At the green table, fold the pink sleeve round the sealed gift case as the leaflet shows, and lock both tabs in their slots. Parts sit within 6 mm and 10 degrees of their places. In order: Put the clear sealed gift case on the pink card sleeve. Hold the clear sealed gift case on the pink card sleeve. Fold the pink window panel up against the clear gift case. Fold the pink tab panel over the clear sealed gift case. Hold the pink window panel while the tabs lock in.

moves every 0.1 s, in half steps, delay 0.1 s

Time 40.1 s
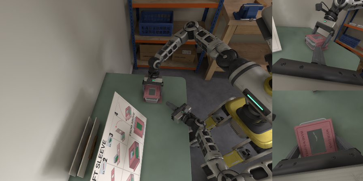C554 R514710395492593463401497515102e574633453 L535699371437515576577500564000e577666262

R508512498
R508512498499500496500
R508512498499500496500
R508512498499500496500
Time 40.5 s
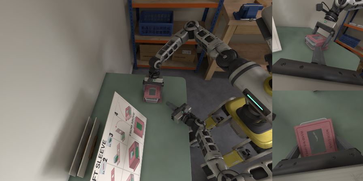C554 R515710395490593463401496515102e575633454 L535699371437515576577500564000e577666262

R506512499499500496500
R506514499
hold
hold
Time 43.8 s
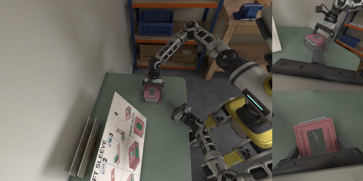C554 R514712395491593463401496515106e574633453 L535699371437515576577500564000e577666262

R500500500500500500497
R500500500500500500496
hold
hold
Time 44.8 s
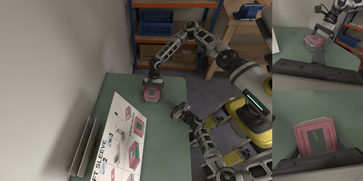C554 R514712395490593463401496515107e574633453 L533698376437515576577500564000e575665267

L465496550
L464502546
L470506534
L478508525
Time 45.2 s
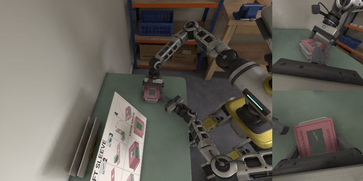C554 R514712395490593463401496515104e574633453 L525697386437515576577500564000e574666278

L489512514
R500500500500500500503 L495514507
L498510502
hold
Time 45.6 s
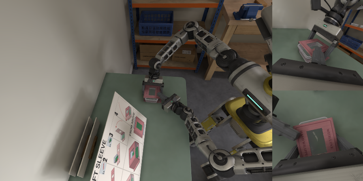C554 R514712395491593463401496515108e574633453 L523700388437515576577500564000e575668281

R498498500500500498500
hold
R500496500500500498500
R502496500499500496500
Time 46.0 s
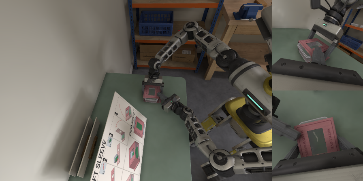C554 R514712395492593463401497515108e574634453 L523700389437515576577500564000e575668281

R500496500500500498503
hold
hold
hold
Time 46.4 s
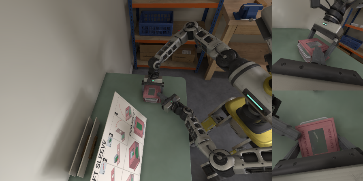C554 R514711395493593463401498515110e574634453 L523700389437515576577500564000e575668281

hold
R500500500500500500497 L498504500
R500500500500500500494 L498506500
L500508500
hold
L500508498
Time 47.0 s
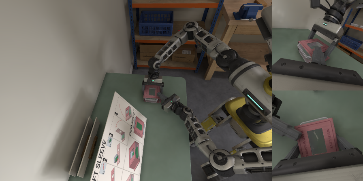C554 R514711395493593463401498515105e574634453 L523700389437514576577500564000e575669281

R498500500500500500496
hold
hold
R498502500 L500508498
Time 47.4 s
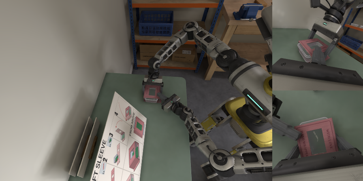C554 R514711395493593463401498515103e574634453 L523700389437515576577500564000e575669281

R498502500500502500495
L498510498
R498504500 L498510500
L500512500
R498504500500500498500 L500514498
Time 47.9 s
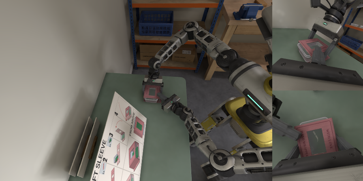C554 R514711395492593463401497515103e574634453 L523700389437514576577501564000e576669281

hold
L498516498
hold
hold
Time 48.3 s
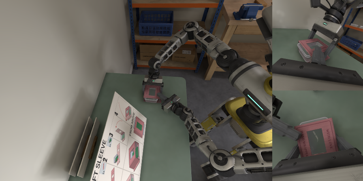C554 R514711395492593463401497515103e574634453 L523700389437513576577501564000e576670281

hold
hold
hold
R498502500500500500500
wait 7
R498502500500500500510 L500508498
R498500502 L502500498
R501488506500500498500 L503488495
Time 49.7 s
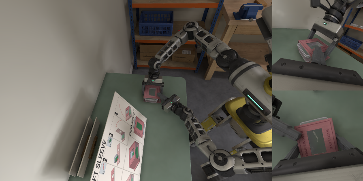C554 R514711395492593463401497515110e574634453 L523700389437515576577500564000e575669281

R504470511 L508474488
R506452519 L521472473
R508442523 L536478456500500500540
R513432526 L544480445500500500540
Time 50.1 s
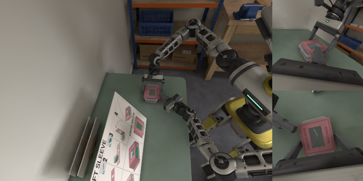C554 R515702399492593463401498515110e578629455 L528695383437516576577500564000e573664273

R519428527 L547480440500500500540
R523428526 L550480441500500500540
R525432526 L547482446500502500540
R518446521 L535486459500502500540
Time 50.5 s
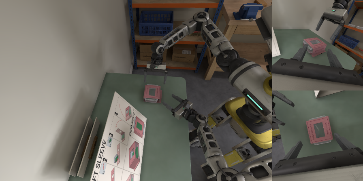C554 R520686405492593463401498515110e587620457 L538691370437516576577500563080e575661259

R512466512500500498500 L523490471500500500530
R505484505 L511494486
hold
L500500500
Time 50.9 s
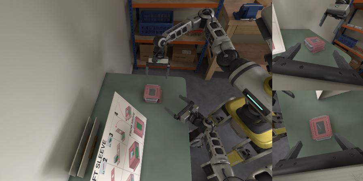C554 R522681406493593463401498515110e590618457 L541690366437516576577500563110e576660255

hold
hold
hold
hold
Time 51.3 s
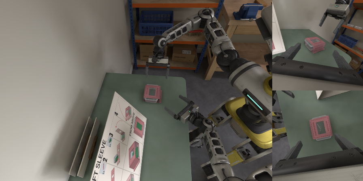C554 R522682406493593463401498515110e590618457 L541690366437516576577500563110e576660255

hold
hold
hold
